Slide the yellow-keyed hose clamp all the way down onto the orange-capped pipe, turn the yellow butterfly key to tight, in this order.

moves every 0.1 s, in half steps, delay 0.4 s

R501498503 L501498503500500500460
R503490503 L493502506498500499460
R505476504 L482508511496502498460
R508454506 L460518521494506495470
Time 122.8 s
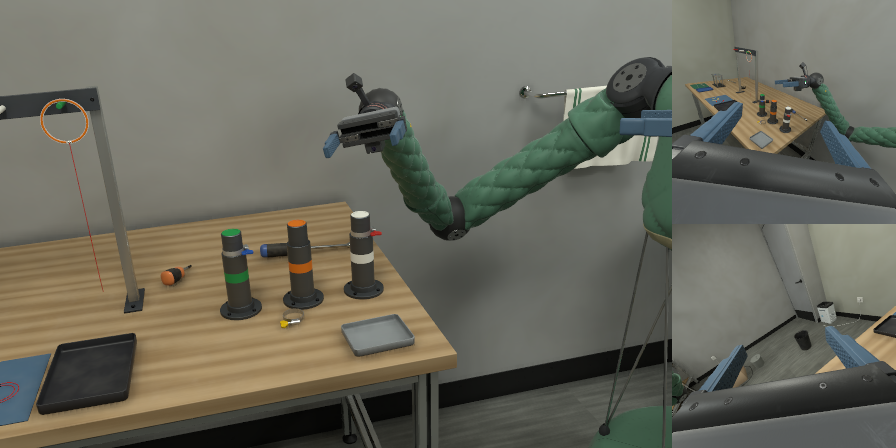C522 R507570514477507403405519524110e569656640 L596552456419507558559512580110e710640376

R510434507 L437530528490510493500
R512420508 L421540534487512490500
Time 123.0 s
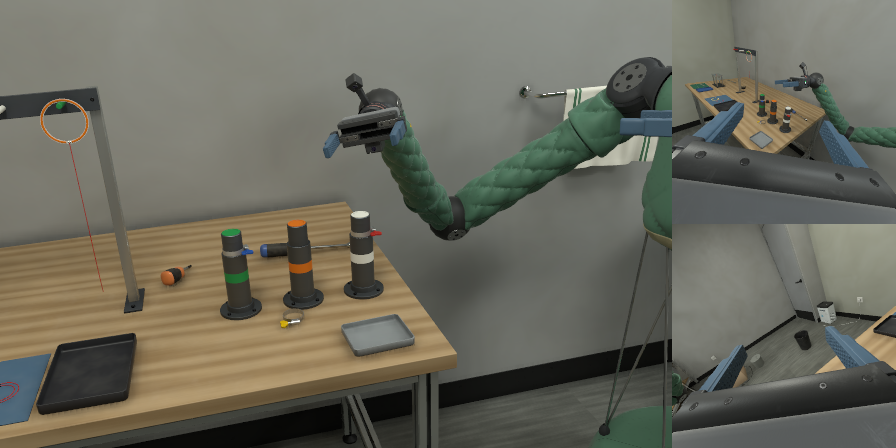C522 R507570514477507403405519524110e569655640 L596552456419507558559512580085e710640376

R515414507 L413544537485512489500
R516412507 L412544539485512489500
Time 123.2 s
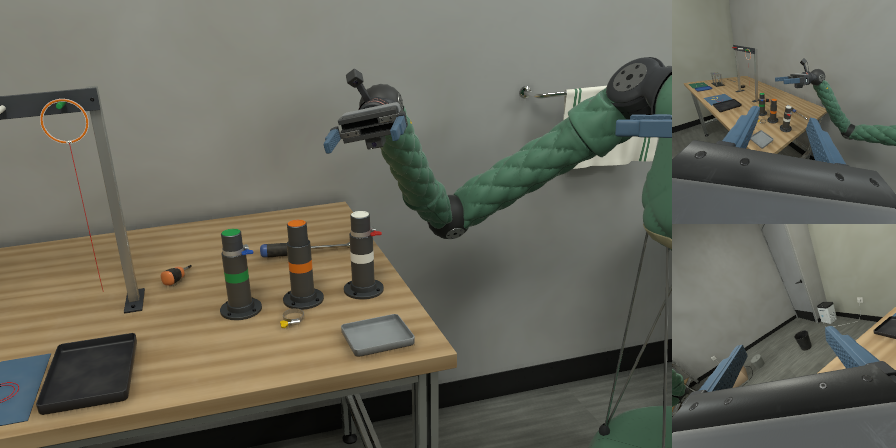C522 R508565514477507403405519524110e567653640 L591554458420510560561513578055e706639376

R517414510 L412544539485512489500
R517410510e467450476 L412544539485512489500
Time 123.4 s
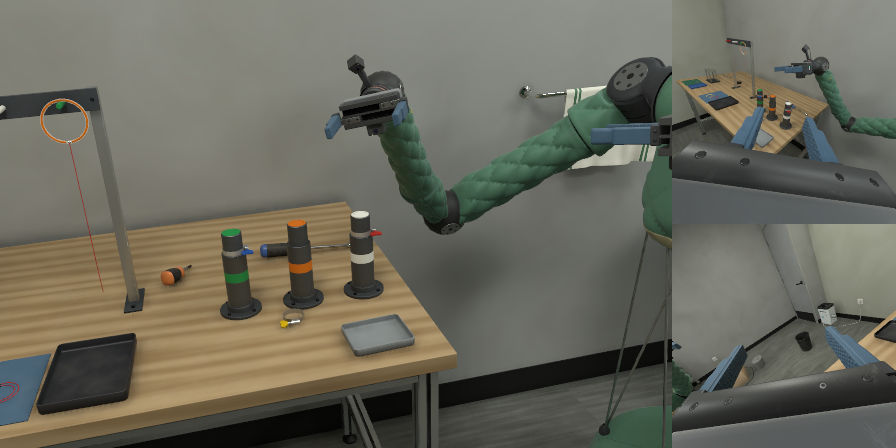C522 R509557514477507403405519524110e563648639 L583559462424515563565514575055e698638377

R516412509e469450473 L413544537485512489500
R515414507 L413544537485512489500
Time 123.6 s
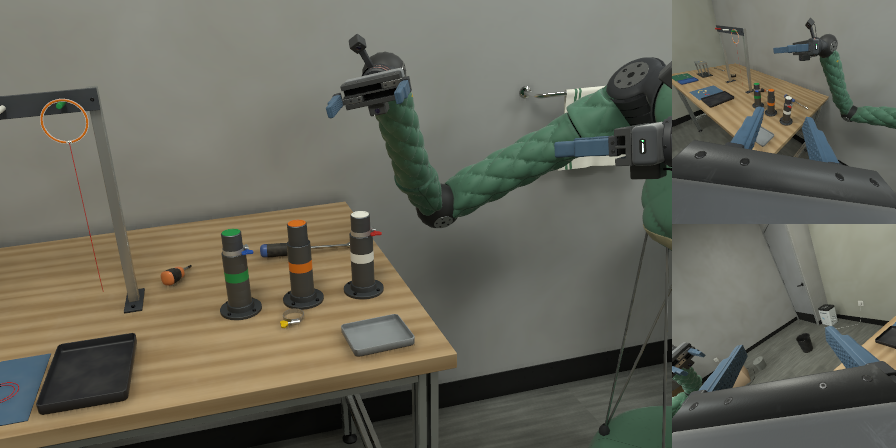C522 R510548515477507403405519524110e559642637 L573564465427522565568515571055e688638378

R516412507 L411544536484512491500
R516414507 L411544536484512491500
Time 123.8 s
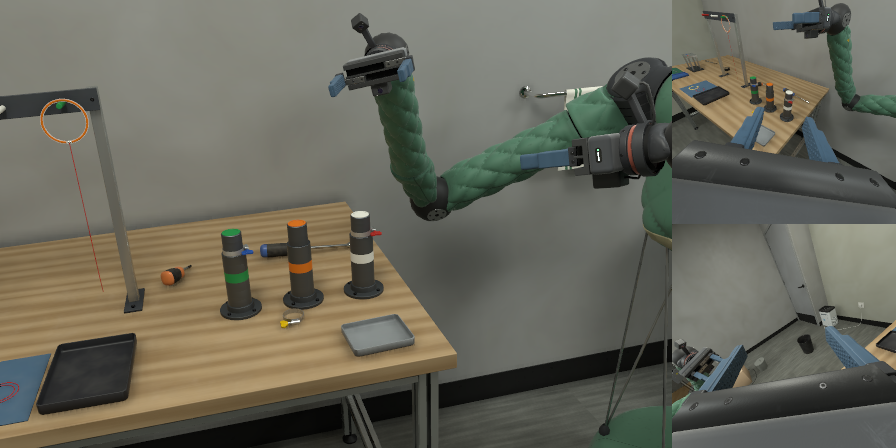C522 R512539515477507403405519524110e555636635 L563569469432528567572516567055e678637381

R516416507 L414544535485512489500e410494543
R515428507 L411544536483512488500e409490546
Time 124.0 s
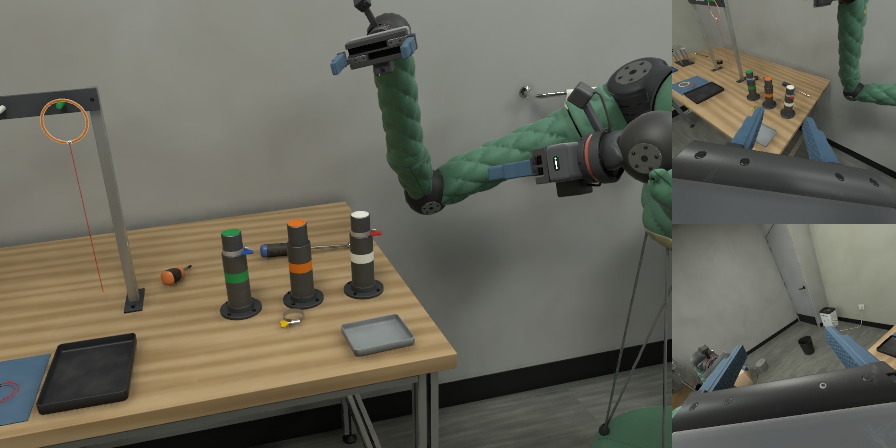C522 R513530516477507403405519524110e552630633 L553574473436535569576517562055e668637384

R509448504 L412544535483512488500
R505470502 L412544535485510489500
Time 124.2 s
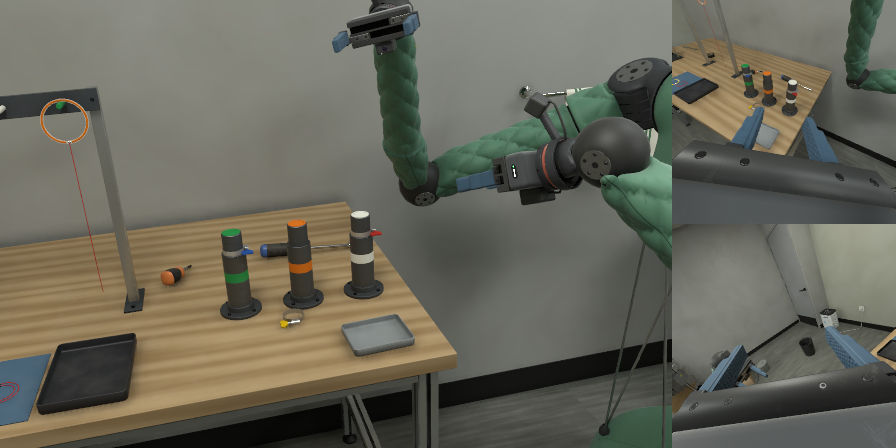C522 R514521517477507403405519524110e548624632 L544579477441541570580517558055e659636388

L413544533485510489500
L413544533484512491500
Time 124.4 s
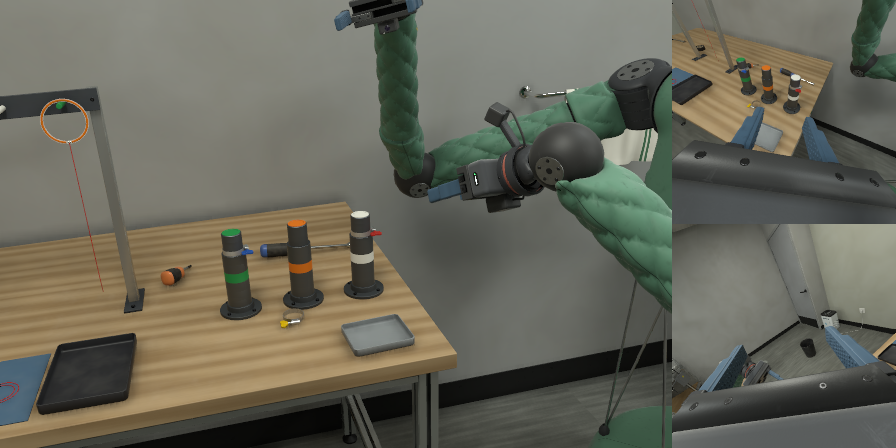C522 R516513517477507403405519524110e546618630 L534585481446547570583517553055e650634392

R504496502 L413546533484512491500
L414548534485512489500
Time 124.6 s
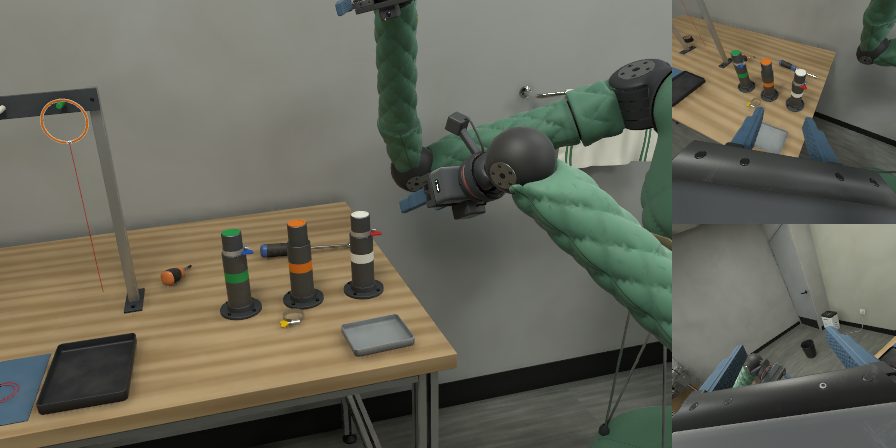C522 R516510517477507403405519524110e545615630 L524590485451553569586516548055e641632397

L415546532483512488500
L415550532483512488500
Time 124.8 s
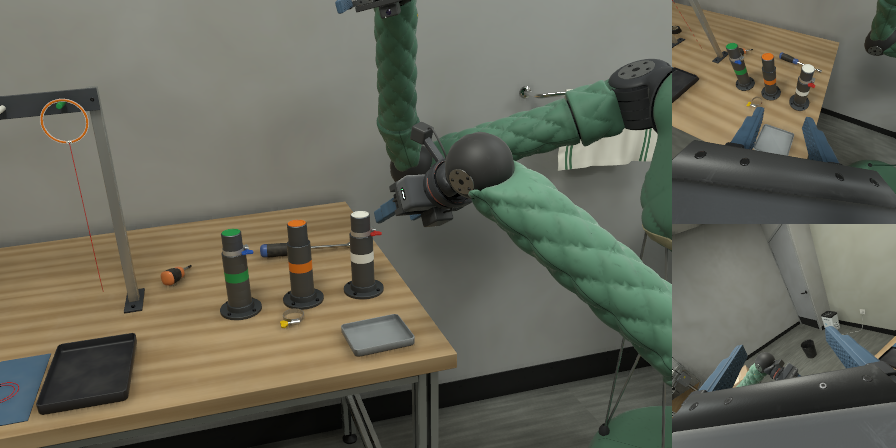C522 R516510517477507403405519524110e545615630 L514595488457559569589515543055e633629402

L417552533483514490500
L419556534481514489500
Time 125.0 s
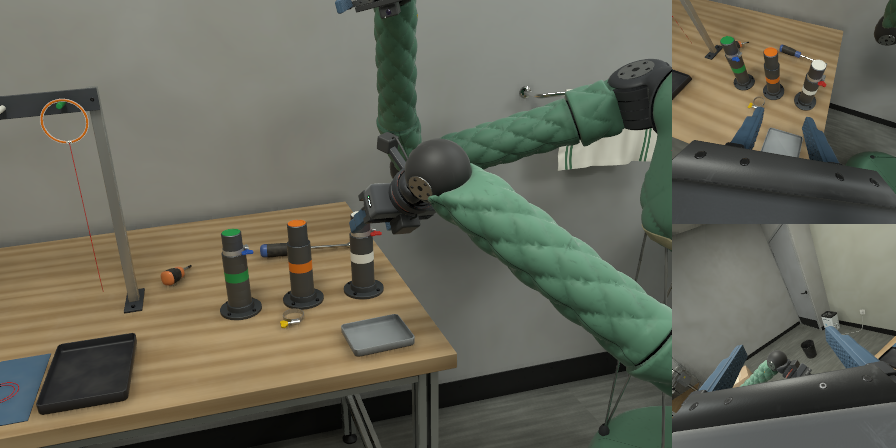C522 R516510518477507403405519524110e545615630 L505600492463564567592513538055e625626408

L424556532482514487500
L431562530480516486500
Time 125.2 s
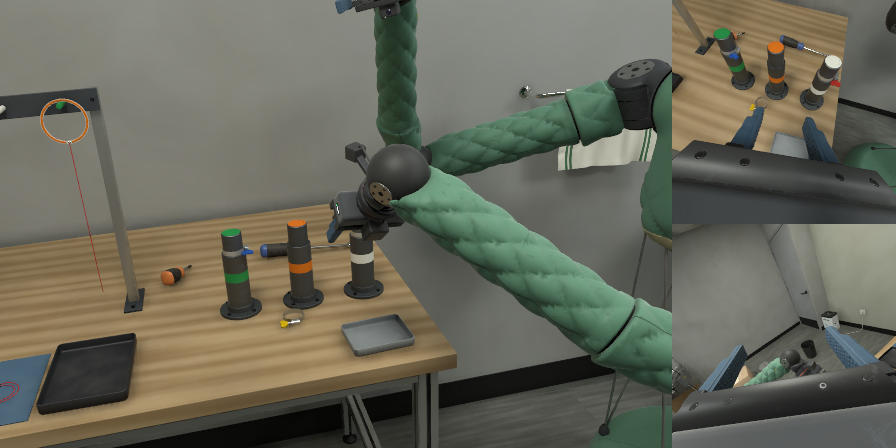C522 R516510518477507403405519524110e545615630 L496606496469570565594511532055e617622414

L443566529480516486500e431462603
L463556523482514487500
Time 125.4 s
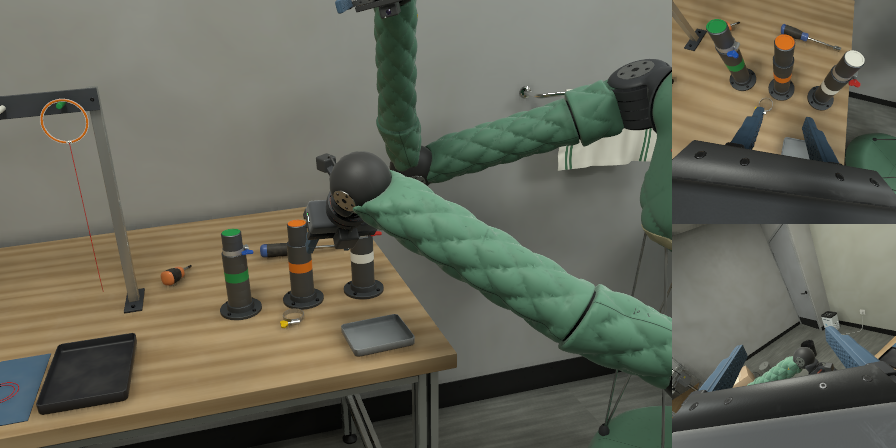C522 R516510518477507403405519524110e545615630 L486612500476575561596509526055e609617422

L485540513486510492500
L499520502493504497500
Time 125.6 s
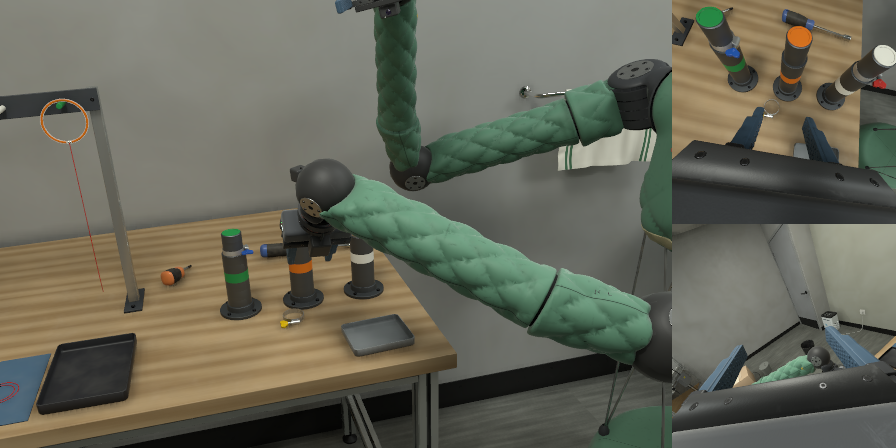C522 R516510518477507403405519524110e545615630 L479619503485580557598505519055e602612431

hold
R505496498
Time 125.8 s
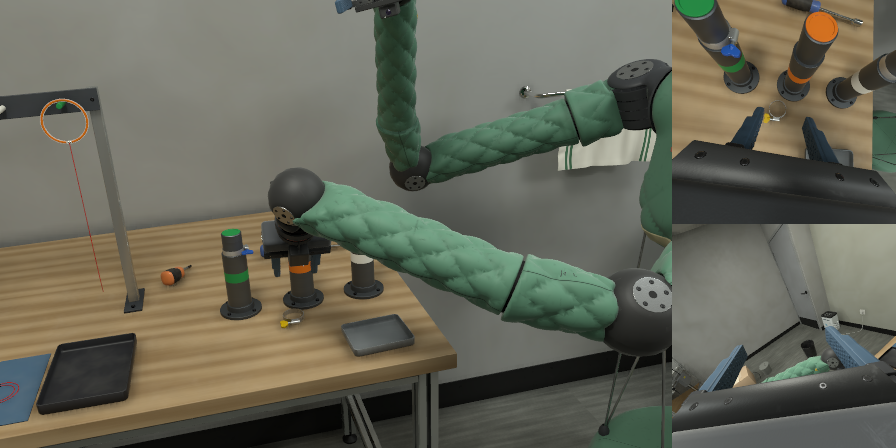C522 R516510518477507403405519524110e545615629 L474626506492585552599501513055e596609440

hold
hold
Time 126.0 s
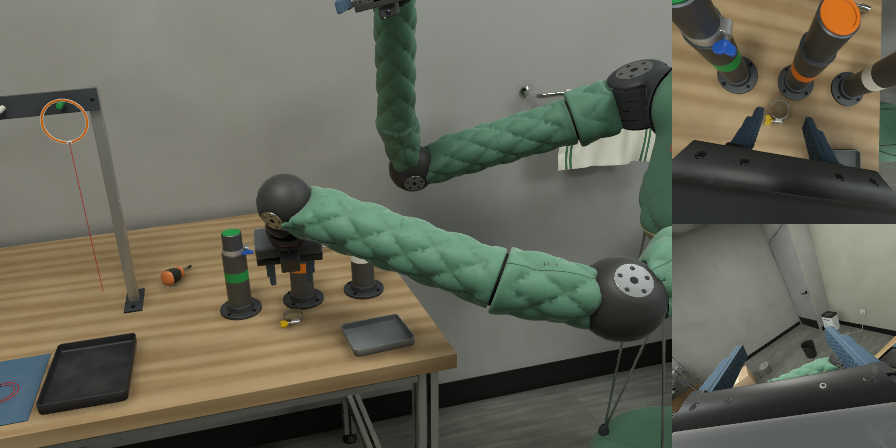C522 R516510518477507403405519524110e545615629 L473629507495587550599500511055e595608442

hold
hold
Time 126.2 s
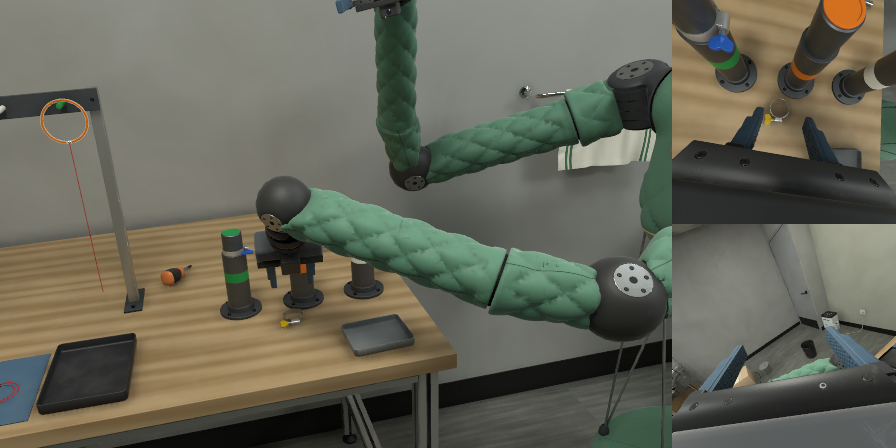C522 R516510518477507403405519524110e545615629 L473629506495587550599500511055e595608442

R507494494 L506494496
R507492494
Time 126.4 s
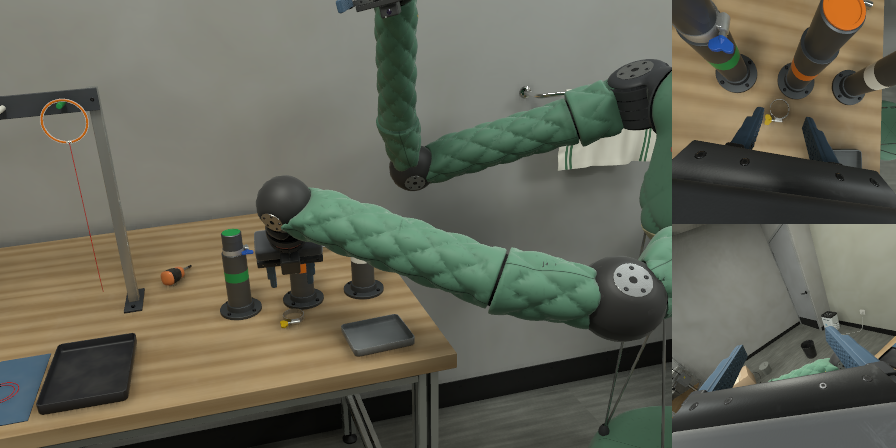C522 R516510518477507403405519524110e545615630 L473629507495587550599500511055e595608442

L505494498
hold
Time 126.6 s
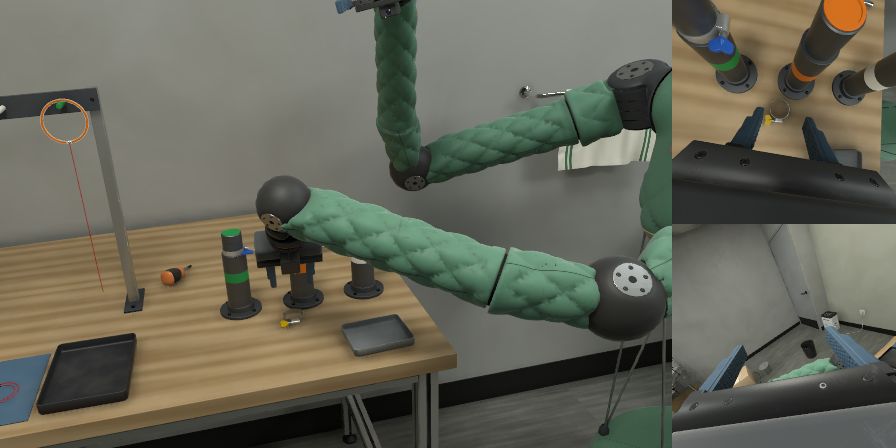C522 R516510518477507403405519524110e545615630 L473629507495587550599500511055e595608442

L503496499
hold
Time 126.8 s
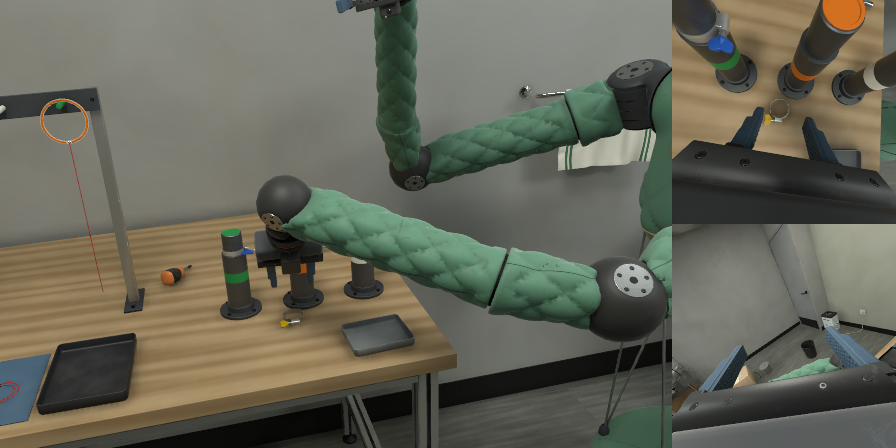C522 R516510517477507403405519524110e545614629 L474629506494587550599500511055e595608442

L501506503
L499520508
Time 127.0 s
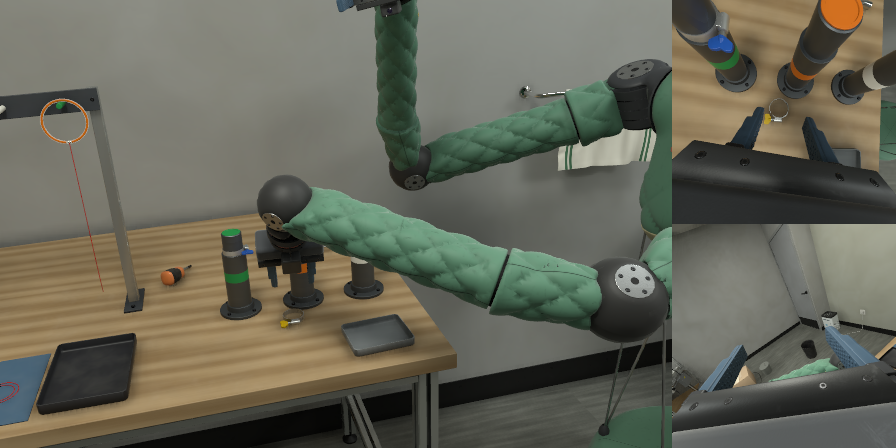C522 R516510517477507403405519524110e545614629 L474629506494587550599500511055e595608442

L497544516500502500500
L495566522
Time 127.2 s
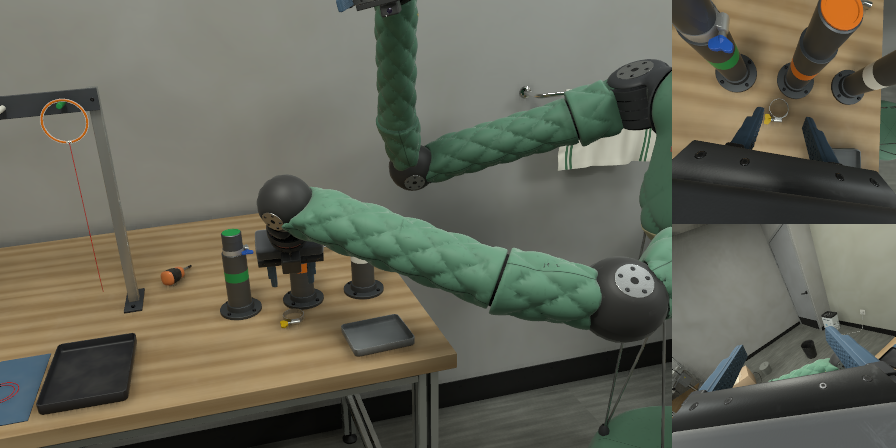C522 R516510518477507403405519524110e545614629 L474629506495587550599500511055e595608442

L496570523
L499556517499500502500
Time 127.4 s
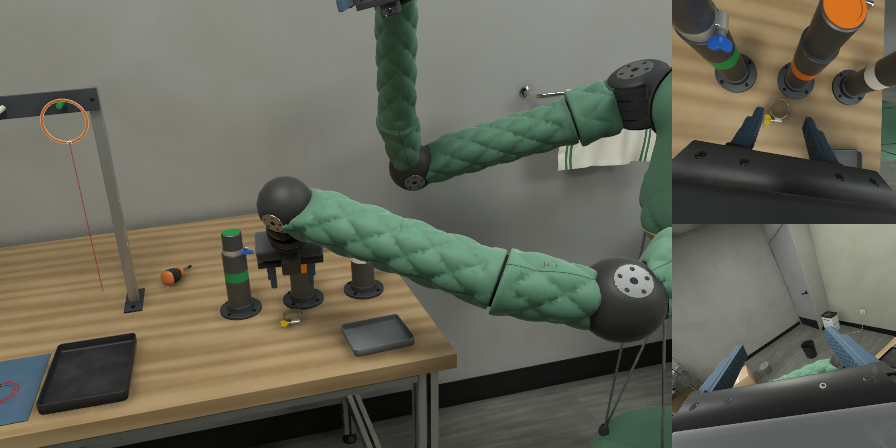C522 R516510517477507403405519524110e545614629 L473631507495587550599500511055e595609443

R506496496 L501536512
L503524508
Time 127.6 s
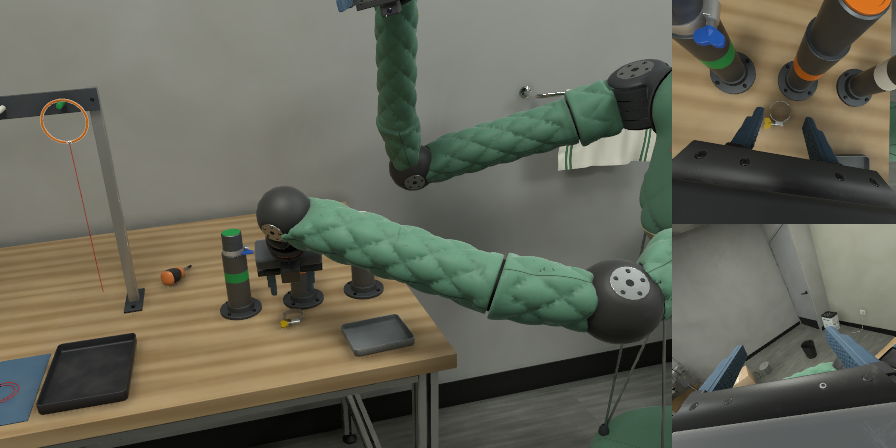C522 R516510517477507403405519524110e545614629 L472639510495587550599500511055e595611445

L503514503
hold
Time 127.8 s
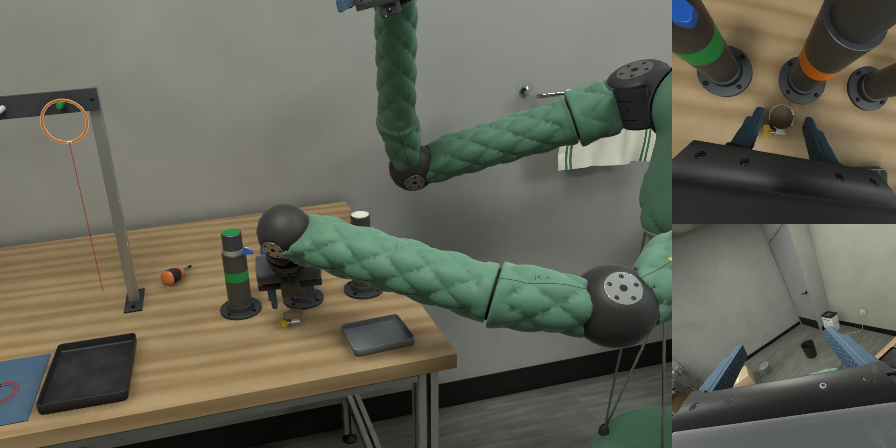C522 R516510518477507403405519524110e545614629 L472645512495587550599500510055e595614447

hold
hold
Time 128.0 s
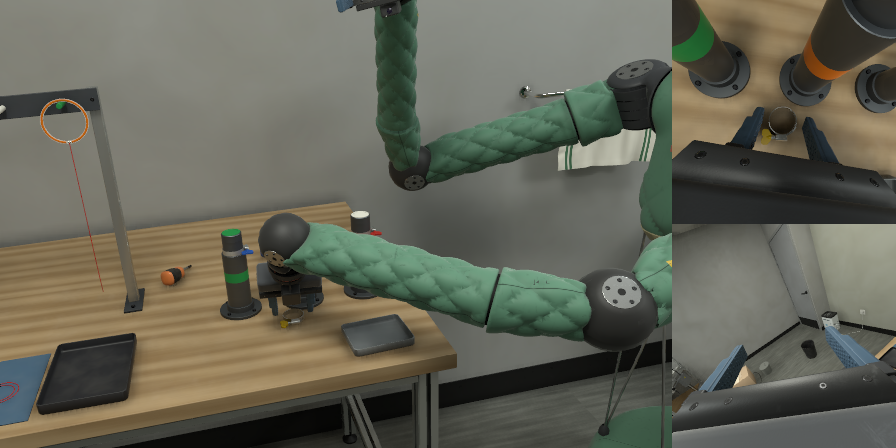C522 R517510517477507403405519524110e544614629 L472648513495587549599500510055e595616447

hold
hold
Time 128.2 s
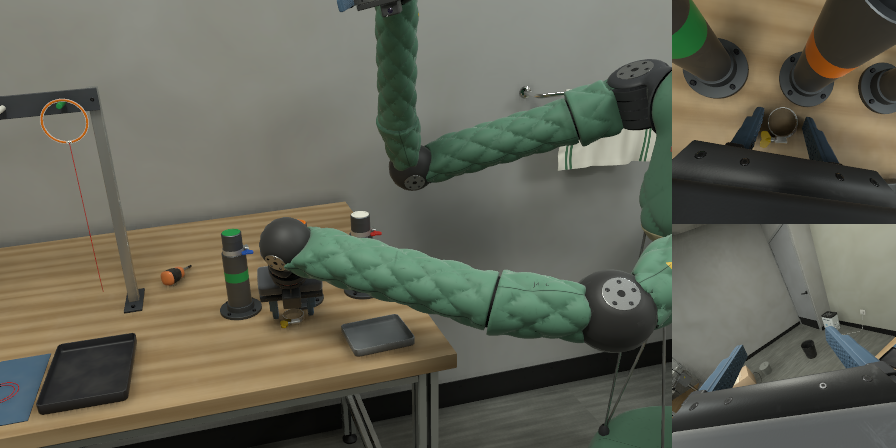C522 R517510517477507403405519524110e545614629 L472650513495587549599500510055e595616448

L503496499500500500496
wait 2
L504496500500500500496
hold
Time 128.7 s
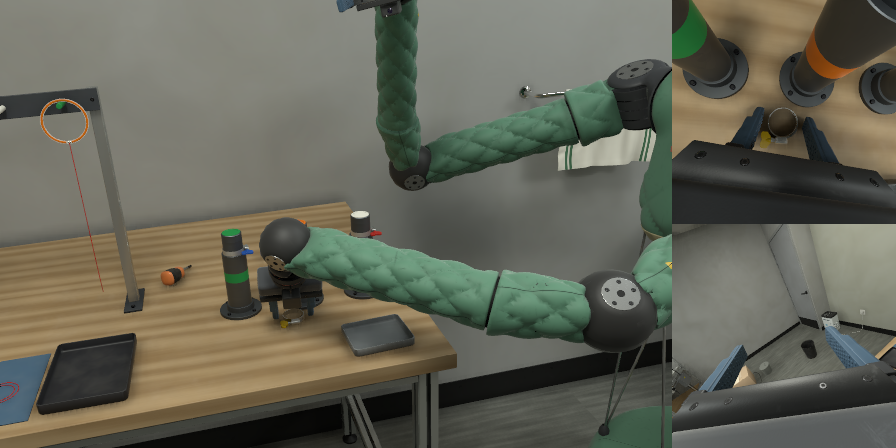C522 R517510517477507403405519524110e545614629 L472649513495587549599500510055e595616448

L503496499500500500496
hold
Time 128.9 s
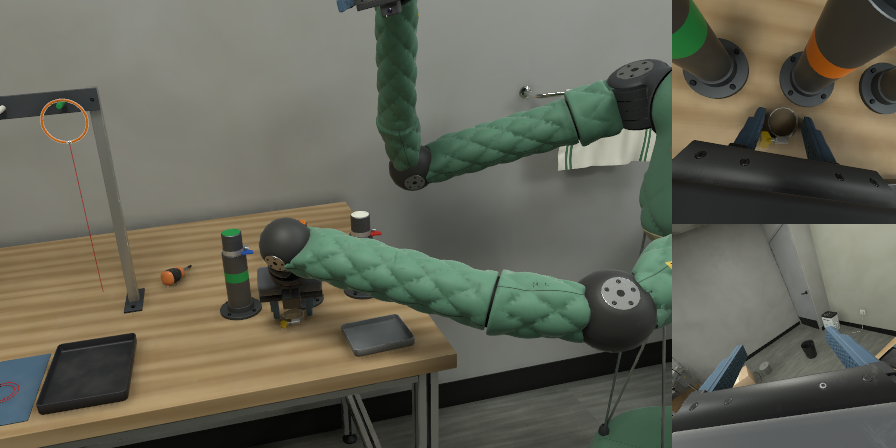C522 R517510517477507403405519524110e545614629 L472649513495587549599500510051e595616448

L503496499500500500496
hold
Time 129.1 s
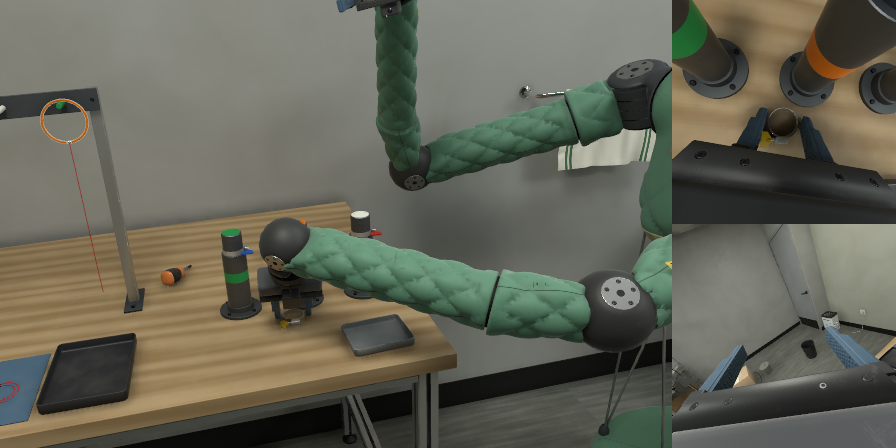C522 R517510517477507403405519524110e545614629 L472649513495587549599500510047e595616448

L503496499500500500496
hold
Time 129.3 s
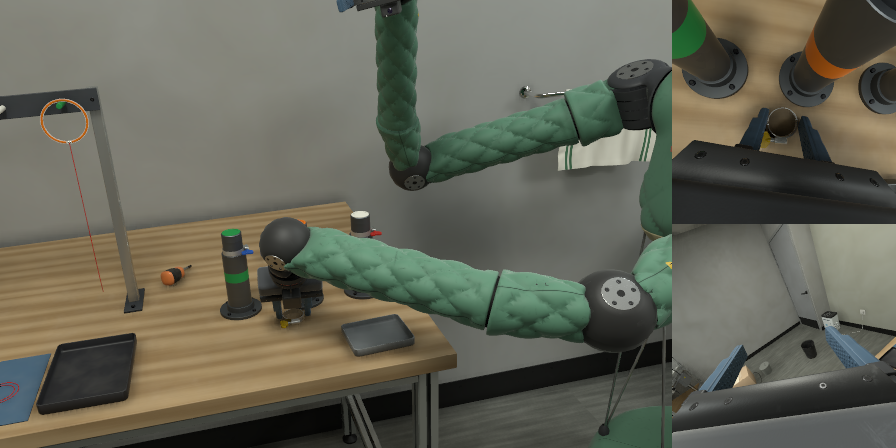C522 R517510517477507403405519524110e545614629 L472649513495587549599500510043e595616448

hold
hold
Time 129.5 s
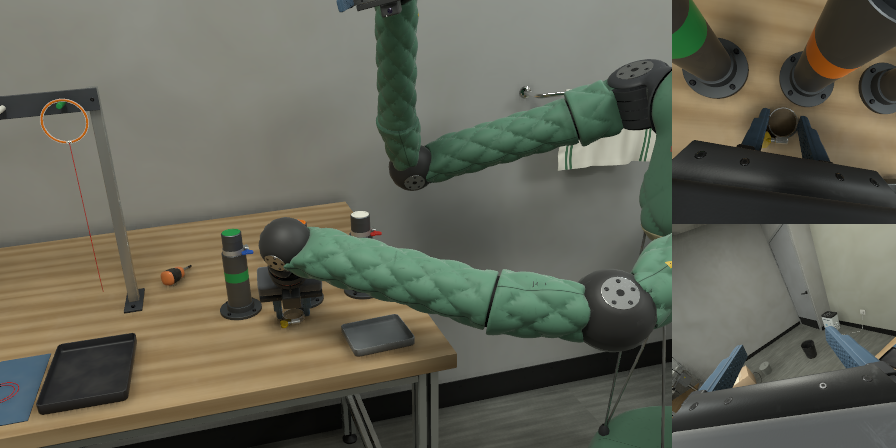C522 R517510517477507403405519524110e545614629 L472649513495587549599500510040e595616448

hold
hold
hold
L504496502
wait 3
L502482495
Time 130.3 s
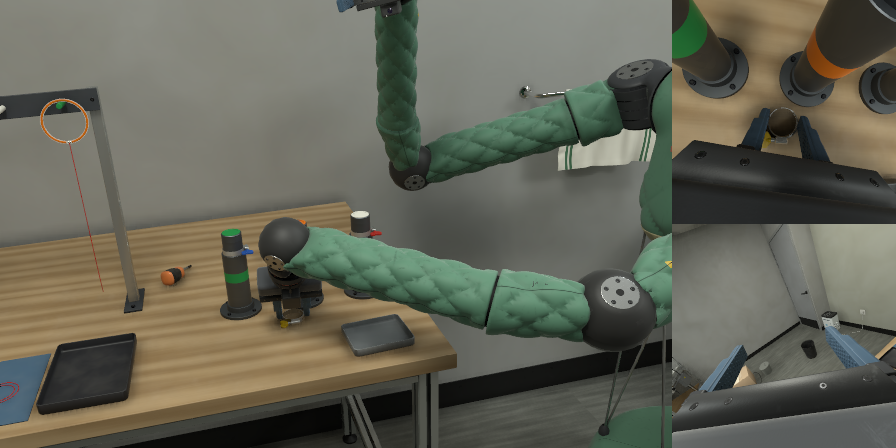C522 R517510517477507403405519524110e545614629 L472649513495587549599500510040e595616448

L504468491500498500500
L503454488500486500500
L502448486500474500500
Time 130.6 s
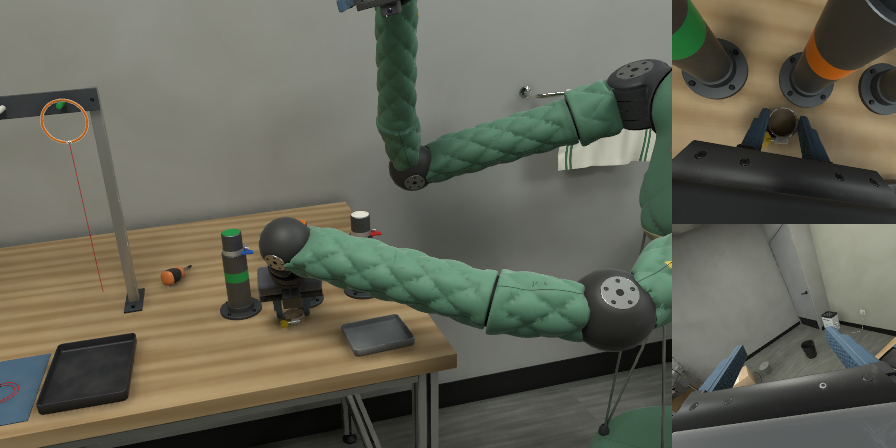C522 R517510517477507403405519524110e545614629 L472649513495587549599500510040e595616448

L500440480502468501500e504494486
L500436480502464501500e504494486
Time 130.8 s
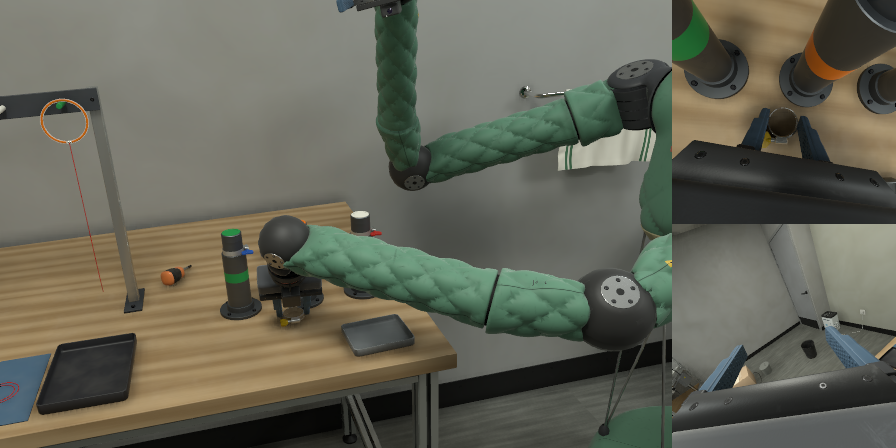C522 R516510517477507403405519524110e545614629 L472646512495587549599500511040e595614447

L499438482500464500500
L500436480500462500500
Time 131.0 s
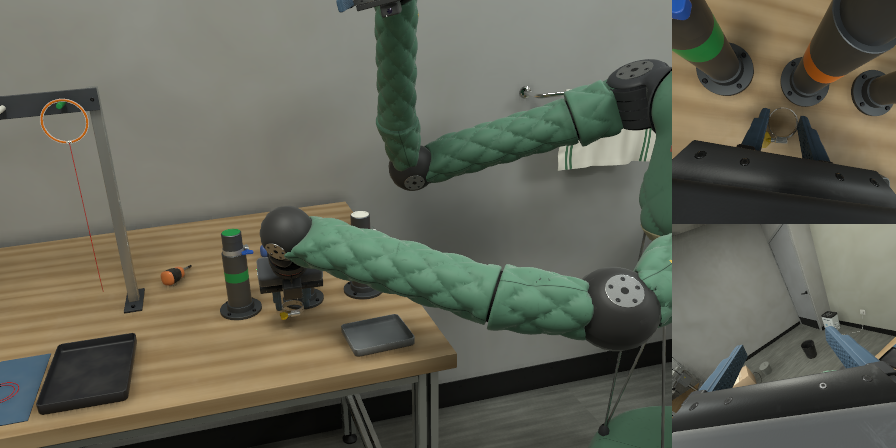C522 R517510517477507403405519524110e545614629 L472642511490587548598500520040e596613444

L500438480500464500500
L501436478500462500500
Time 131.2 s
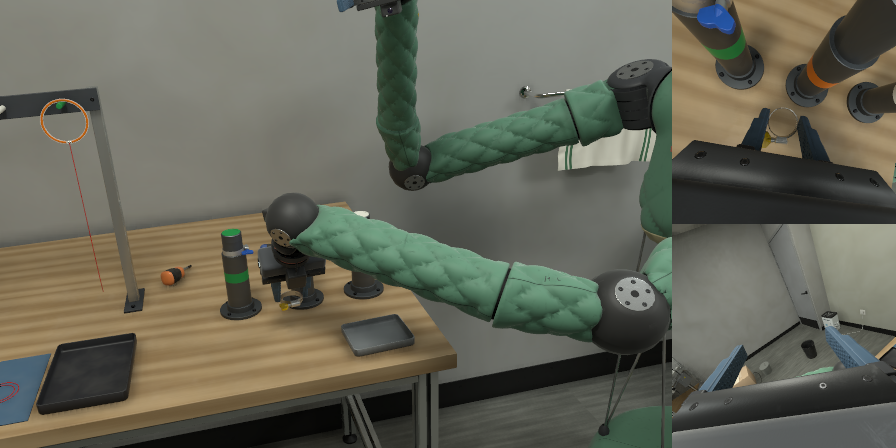C522 R517510517477507403405519524110e545614629 L472635509484587547594500533040e597613441

L502440481500464500500
L502438481500462500500
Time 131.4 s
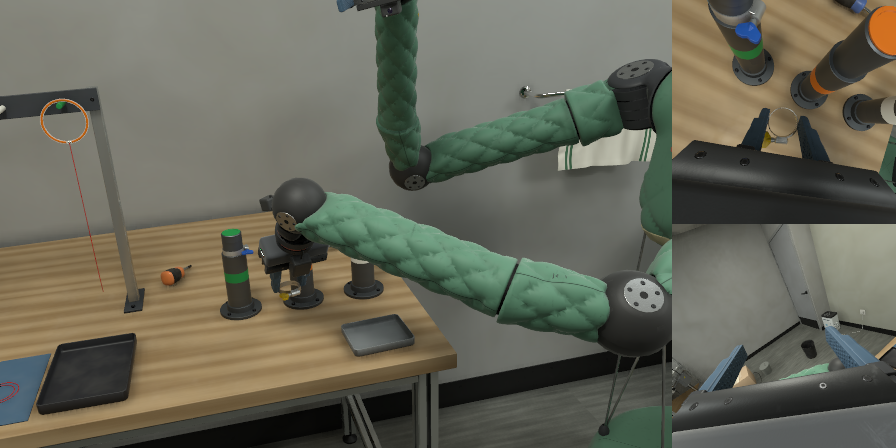C522 R517510517477507403405519524110e545614629 L471629507478587544589500546040e598611438

L500440485500462500500
L501446492500462500500e492484507
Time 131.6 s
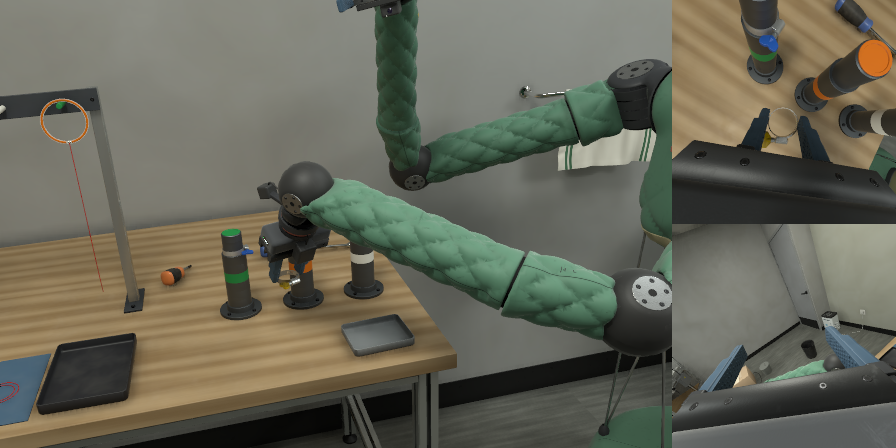C522 R517510517477507403405519524110e545614629 L471622505472587541582499558040e599609435

L503452499499462502500
L504460506499464502500
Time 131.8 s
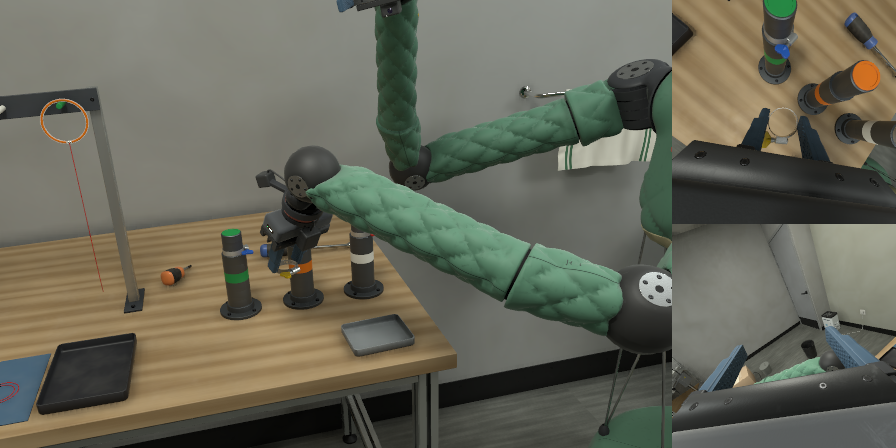C522 R517510517477507403405519524110e545614629 L471616503466587536573499569040e599606432

L505462513500462500500
L505470518500462500500
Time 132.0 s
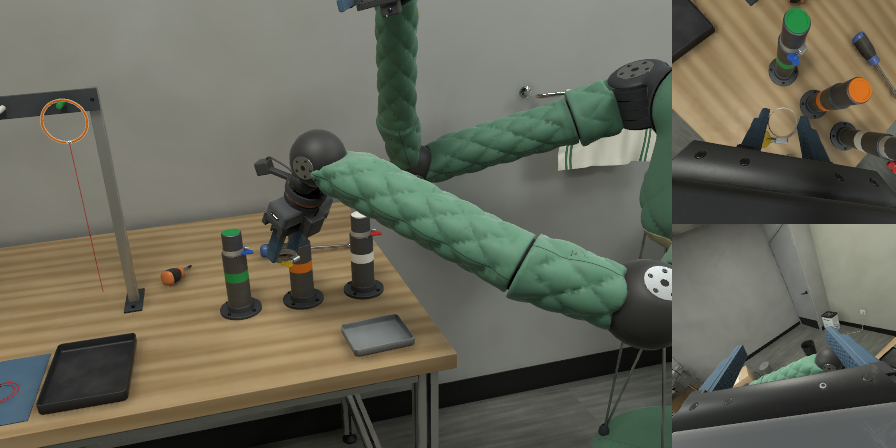C522 R517510517477507403405519524110e545614629 L471610502462587531562499578040e599604432

L505474527500462500500
L506480531500464500500
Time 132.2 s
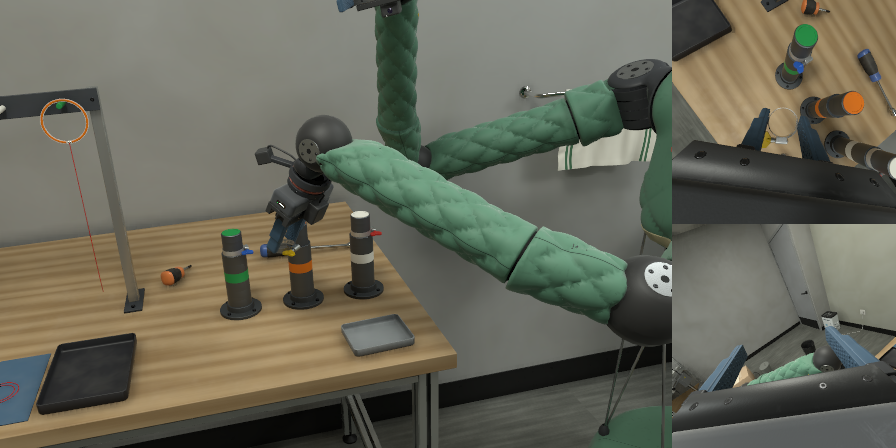C522 R517510517477507403405519524110e545614629 L471606502457587525551500586040e599602432

L509486539500464500500
L508492545500464500500
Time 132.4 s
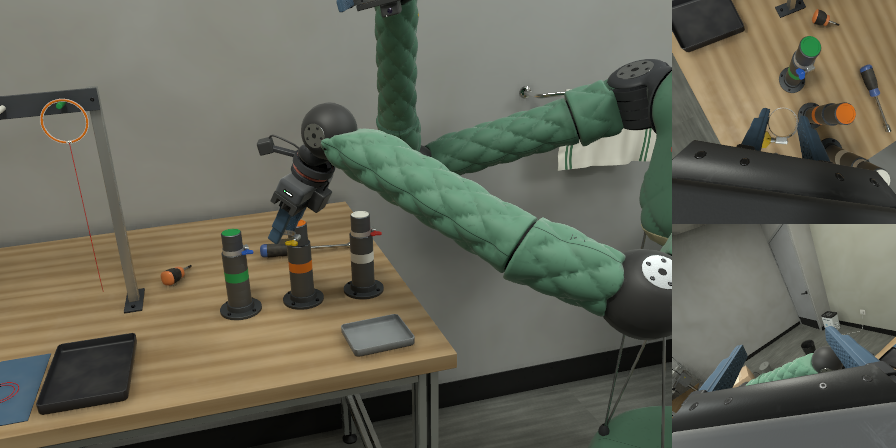C522 R517510517477507403405519524110e545614629 L471603504454587519538500593040e598600433

L508494550500462500500
L509494552500462500500
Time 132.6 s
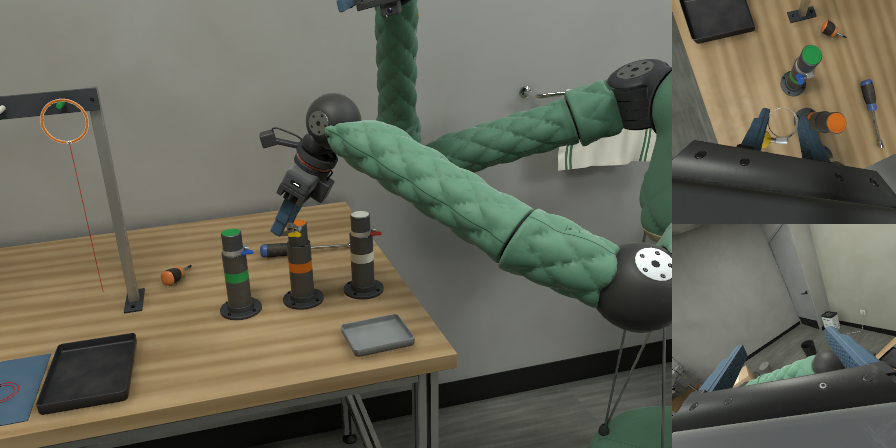C522 R517510517477507403405519524110e545614629 L471601508452587513525500597040e596598435

L511496553500462500500
L510496551500464500500e474500567
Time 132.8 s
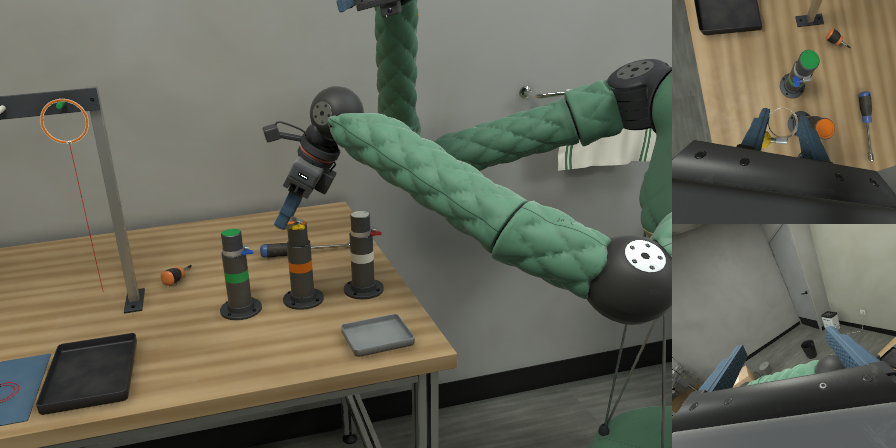C522 R517510517477507403405519524110e545614629 L472601513451587506511499599040e594598439

L509502544500468500500
L508510535498474499500
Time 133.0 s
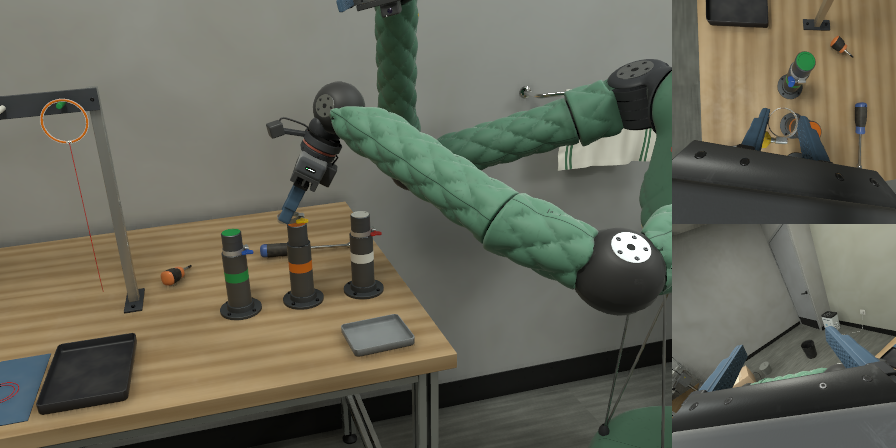C522 R517510517477507403405519524110e545614629 L472601518450587499497499600040e592596444

L507512519498486499500
L504514506500496500500
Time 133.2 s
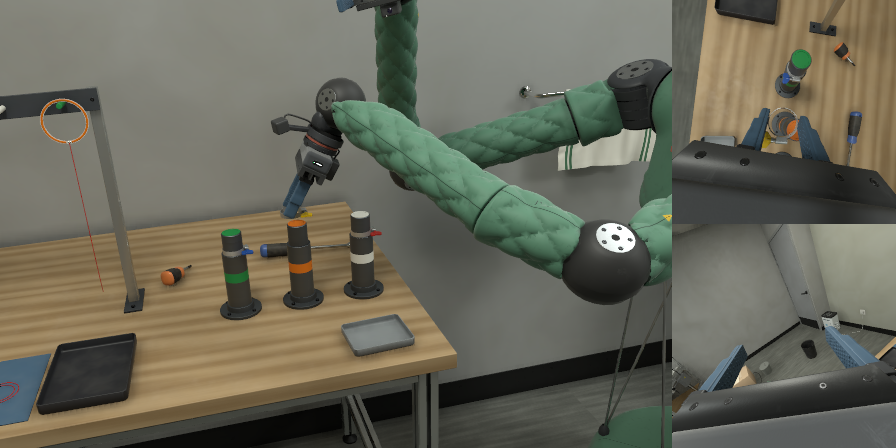C522 R517510517477507403405519524110e544614629 L473601524451587492484499599040e589596450

L503512499
L503508497
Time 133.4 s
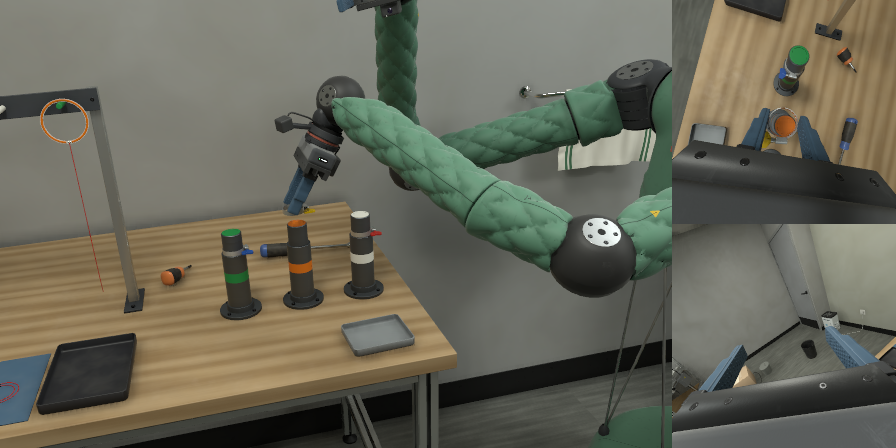C522 R517510517477507403405519524110e544614629 L474602528452587487473500596040e588596454

hold
hold
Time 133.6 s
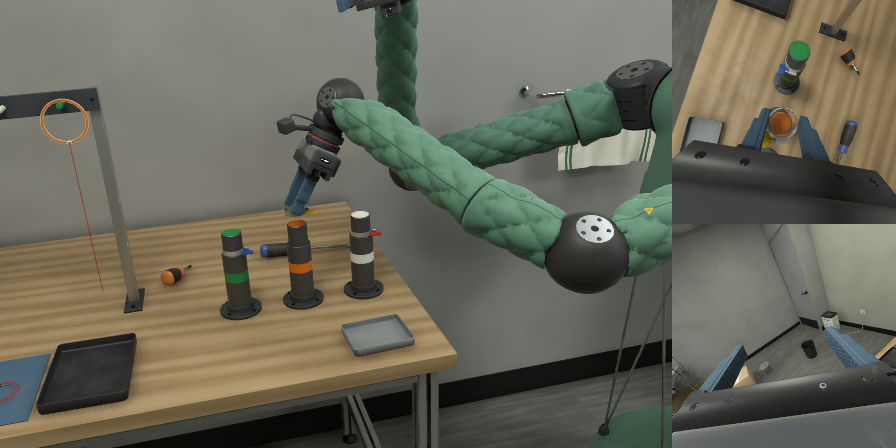C522 R517510517477507403405519524110e544614629 L474604529453587486472500596040e588597455

hold
L503498499
